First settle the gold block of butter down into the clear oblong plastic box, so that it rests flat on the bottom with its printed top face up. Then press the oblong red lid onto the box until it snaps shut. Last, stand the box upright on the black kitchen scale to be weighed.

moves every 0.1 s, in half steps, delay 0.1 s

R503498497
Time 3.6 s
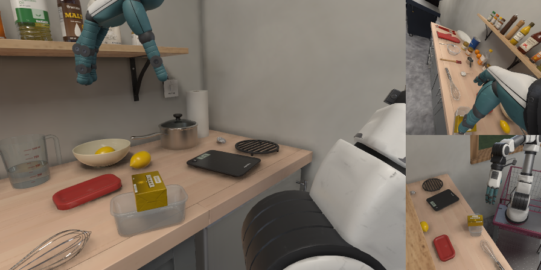C515 R470501344500600500400500504096t515488623i521606624m504606625r487607622e584461306

Rt500499499i500502499
Rt500492497i500509496m500505498r500503499
Rt498485492i500513492m500514492r500510495
Rt499480487i500521486m500516488r500514491
Rt499484487i500517486m500515488r500519485
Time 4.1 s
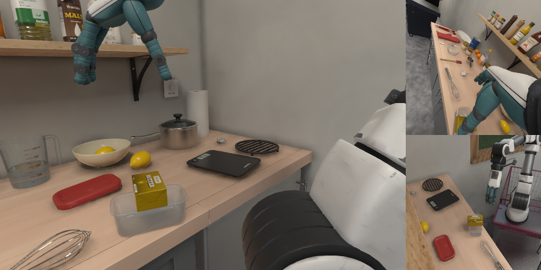C515 R470501344500600500400500504096t515480620i521612621m504612623r487611620e584461306

Rm500512490
Rt501496495i500505495r500509493
Rr500504497
Rt501501500i500499501m500499501r500499501
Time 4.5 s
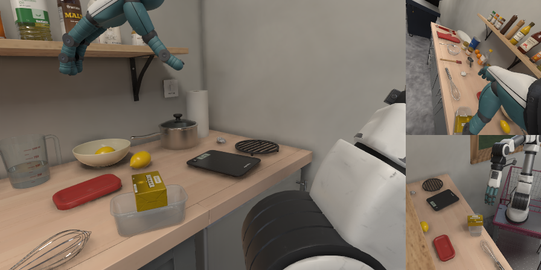C515 R470501344500600500400500504096t514464607i521629608m504629609r487629606e584461306

R502502501500492500500t500509508i500489509m500489509r500489509
R502510507500480500500t500509508i500498501m500499500r500494505
R502520515500464500500t500512508i500493504m500496501r500496503
R503530524502450501500t500500501i500495504m500495504r500497502
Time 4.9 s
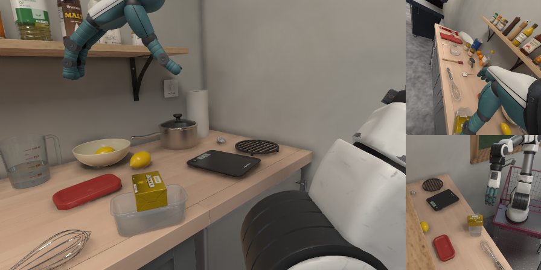C515 R470502345500600500400500497096t515471613i521623613m504624614r487623611e584462309

R504536528502442501500t500498499i500497503m500497504r500496503
R504538528500438500500t500498499i500497503m500497504
R502540528500436500500t500501500m500498502
R502540528500434500500t500503502i500499500m500499500
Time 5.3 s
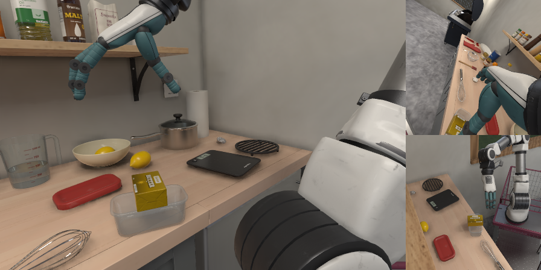C515 R470511352500600500412500453096t515473614i521619616m504621616r487619614e581465335

R502540528500434500500t500512506i500492504m500494502e468530618
R502540530500436500500t500501501i500500501m500499500
R504540530500436500500t500507502i500496502m500497501
R502540528502436501500t500495497i500503498m500502500
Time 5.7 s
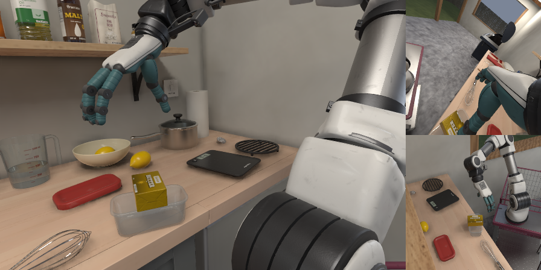C515 R470519358500600500439500421096t515480618i521615618m504617618r487619614e575470354

R502538528502436499500
R502540530502434499500
R502540530500436500500
R504542530500436500500i500501500
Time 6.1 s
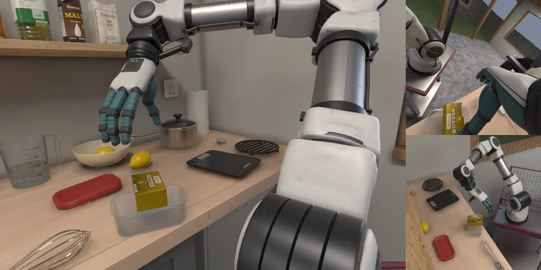C515 R470530365500600500489500401096t515476616i521618616m504619618r487619614e562482378

R502550528501440498500
R502562521502448499500
R502564513502464501500
R503552505500484500500
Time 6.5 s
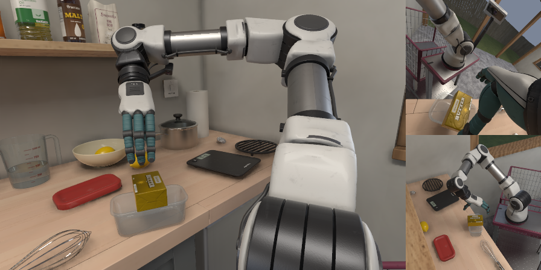C515 R470540371500600500527500404096t515475615i521619616m504619618r487619614e553490388

R502532501
R502510499
hold
hold
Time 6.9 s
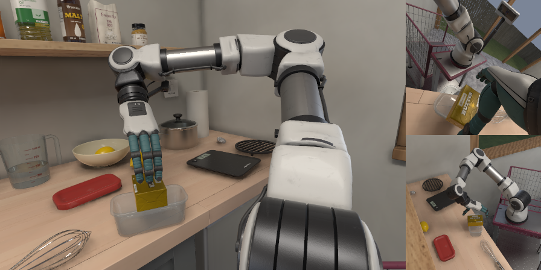C515 R470548372500600500534500406096t515475615i521619616m504619618r487619614e552495392

hold
hold
R501496496
R504494495
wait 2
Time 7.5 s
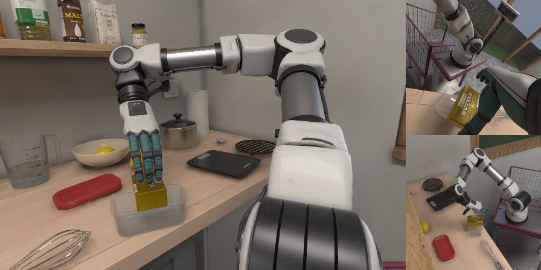C515 R471548371500600500534500406096t515475615i521619616m504619618r487619614e552495392

hold
R502514499
R503534497
R501546496
R501548496
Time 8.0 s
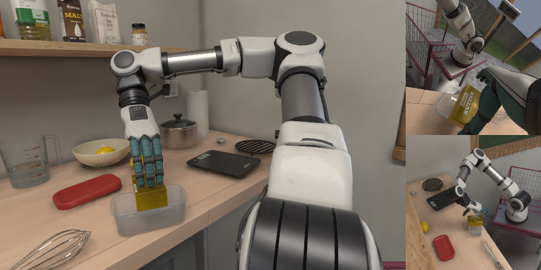C515 R471553371500600500534500406096t515475615i521619616m504619618r487619614e552498393

R503538497
R503526497
R501512496
R501502498
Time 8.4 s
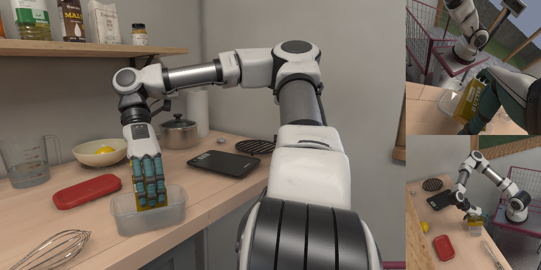C515 R471561371500600500534500406096t515475615i521619616m504619618r487619614e552500395

hold
hold
Rt500508505i500488507m500488507r500488507
Rt500511507i500487508
Rt500510506i500487507m500487506r500488506
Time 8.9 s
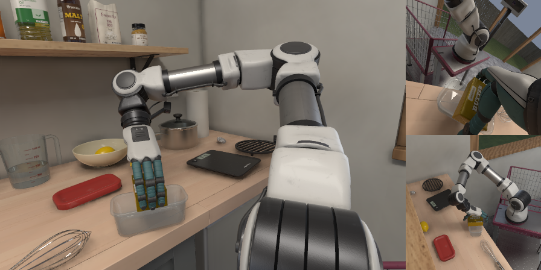C515 R471561371500600500534500406096t515479618i521613620m504613622r487613618e552501395

Rt500503502i500490503m500488502r500489502
Rt501495497i500498501m500489501r500490501
Rt501512504i500495502m500502500r500497500
Rt501522506i500494502m500504500
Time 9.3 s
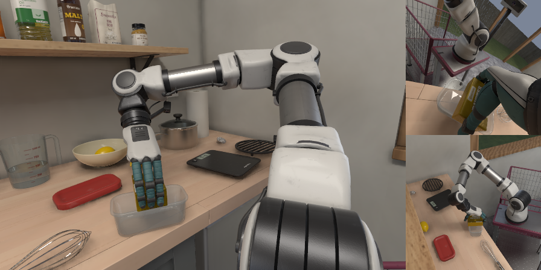C515 R471561371500600500534500406096t514480620i521607624m504600625r487600622e552501395

Rt500529507i499487504m500500501
R503496497t500526506i499484505
R503492497t500521505i499483505r500495501
R503486497t501521504i499484505m500498500r500494501
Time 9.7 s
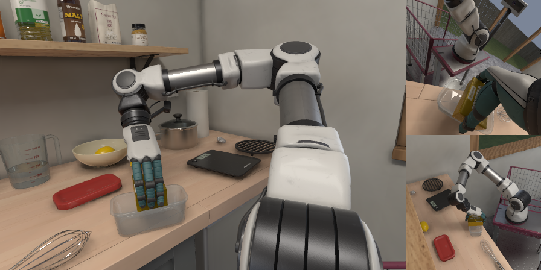C515 R471561371500600500534500406096t514488623i521609623m504601626r487602621e552500395

R501478498r500498500
R501478498
R503486497i500484504m500497500r500498501
Rt499516503m500495500r500494501
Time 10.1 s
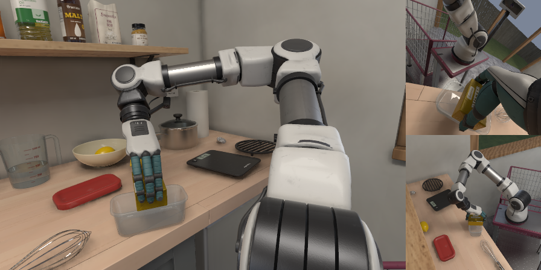C515 R470558371500600500534500406096t515492624i521606624m504602626r487602621e552499394

hold
hold
R502502499i500489503r501495501
R502508499
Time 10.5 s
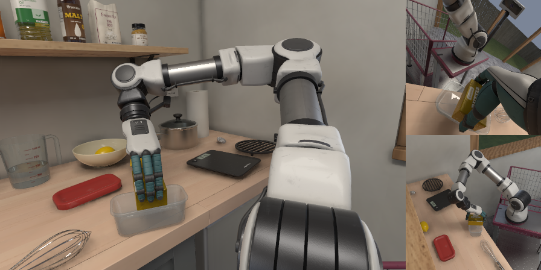C515 R471558371500600500534500406096t515490624i521604625m504601626r487601621e552499394

R501506498
Rt498516503i500487504
hold
hold
